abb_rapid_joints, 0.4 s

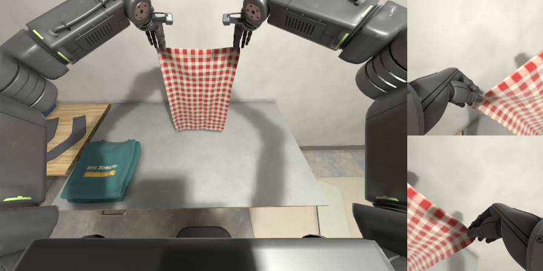R joints 113 26 -100 71 70 -61 52, 706 -123 1336, 27 -1 -96, 96 1 27, 0, tips 13 35 106, 18 44 106, 6 44 107, -10 38 102, -24 40 92. L joints 104 31 -83 74 60 -69 49, 702 154 1337, 27 0 -96, -96 -2 -27, 0, tips 12 -35 106, 18 -44 106, 4 -42 106, -11 -38 102, -23 -40 92. Torso joints 867. Base. Head 0 52. Camera 131 0 1530, 61 0 -79, 0 -100 0
T_ROB_R: MoveAbsJ [113.5,26.0,-100.3,71.4,70.1,-60.7,52.4], vmax, fine, tool0;
T_ROB_R: g_MoveTo 0.0;
T_ROB_R: Set_thumb [13.4,34.5,105.8];
T_ROB_R: Set_index [17.8,43.6,105.8];
T_ROB_R: Set_middle [5.8,44.2,106.6];
T_ROB_R: Set_ring [-10.5,38.2,101.7];
T_ROB_R: Set_little [-23.6,39.6,92.1];
T_ROB_L: MoveAbsJ [104.0,30.9,-83.5,74.5,60.0,-68.6,48.5], vmax, fine, tool0;
T_ROB_L: g_MoveTo 0.0;
T_ROB_L: Set_thumb [12.3,-34.9,105.6];
T_ROB_L: Set_index [18.3,-43.5,106.0];
T_ROB_L: Set_middle [3.7,-42.2,106.0];
T_ROB_L: Set_ring [-10.5,-38.0,102.4];
T_ROB_L: Set_little [-22.8,-39.8,92.1];
Set_torso [867.0];
Set_base [0.0,0.0,0.0];
Set_head [0.0,51.9];

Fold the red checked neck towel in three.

T_ROB_R: MoveAbsJ [112.0,29.9,-102.3,81.1,65.5,-60.5,59.9], vmax, fine, tool0;
T_ROB_R: Set_thumb [17.3,73.9,84.1];
T_ROB_R: Set_index [15.8,22.7,95.0];
T_ROB_R: Set_middle [4.0,31.0,99.9];
T_ROB_R: Set_little [-23.6,39.5,92.1];
T_ROB_L: MoveAbsJ [101.9,35.3,-86.3,83.9,57.4,-68.0,55.2], vmax, fine, tool0;
T_ROB_L: Set_thumb [17.4,-73.8,84.2];
T_ROB_L: Set_index [15.1,-20.6,93.9];
T_ROB_L: Set_middle [4.3,-30.5,99.7];
Set_base [0.0,-0.1,0.0];
